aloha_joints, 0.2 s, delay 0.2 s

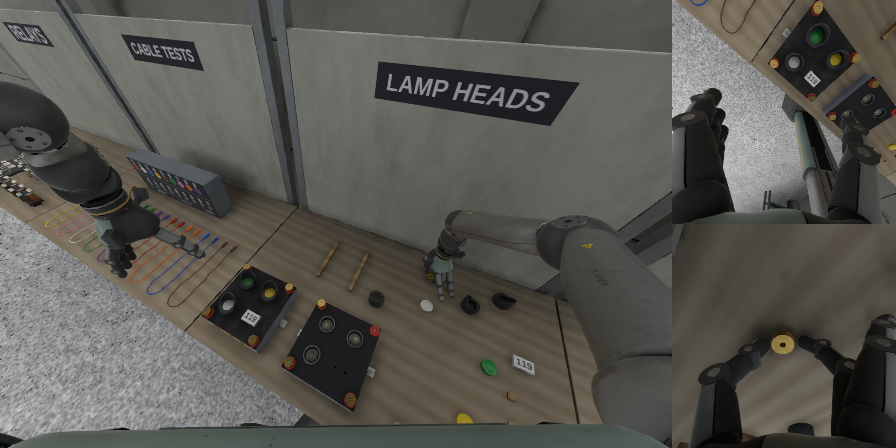R joints 77 34 -124 55 -49 13 -78, 590 -378 19, -1 0 -100, -96 -29 1, 31, tips 0 -25 145, 23 96 135, 0 23 147, -23 99 133. L joints 149 63 -142 121 -81 22 -122, 425 381 390, -1 0 -100, 17 -98 0, 126, tips 0 76 145, 23 -74 147, 0 -74 147, -23 -74 147. Torso joints 924. Base. Camera 136 0 801, 69 -1 -73, -1 -100 0
[2.604, 1.101, -2.481, 2.107, -1.416, 0.381, -2.132, 1.00, 0.000, 0.076, 0.145, 0.023, -0.074, 0.147, 0.000, -0.074, 0.147, -0.023, -0.074, 0.147, 1.342, 0.589, -2.164, 0.963, -0.858, 0.224, -1.356, 0.25, 0.000, -0.025, 0.145, 0.023, 0.096, 0.135, 0.000, 0.023, 0.147, -0.023, 0.099, 0.133, 0.924, 0.000, 0.000, 0.000]

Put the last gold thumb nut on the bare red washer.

[2.605, 1.101, -2.481, 2.108, -1.416, 0.381, -2.131, 1.00, 0.000, 0.076, 0.145, 0.023, -0.074, 0.147, 0.000, -0.074, 0.147, -0.023, -0.074, 0.147, 1.343, 0.590, -2.164, 0.964, -0.858, 0.224, -1.356, 0.17, 0.000, -0.020, 0.145, 0.023, 0.103, 0.129, 0.000, 0.018, 0.147, -0.023, 0.103, 0.129, 0.924, 0.000, 0.000, 0.000]
